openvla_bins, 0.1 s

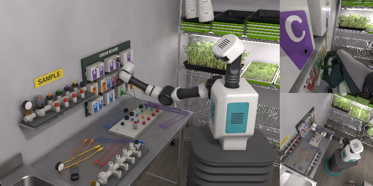R -112 -79 2079, -46 63 62, 56 -33 76, 0, tips 17 34 106, 25 55 108, 6 45 63, -10 43 56, -22 42 51. Base. Camera 975, 0 -92 -40

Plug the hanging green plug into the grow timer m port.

128 127 127 128 128 128 1 128 128 128 128 128 128 128 128 128 128 128 128 128 128 128 128 128 128
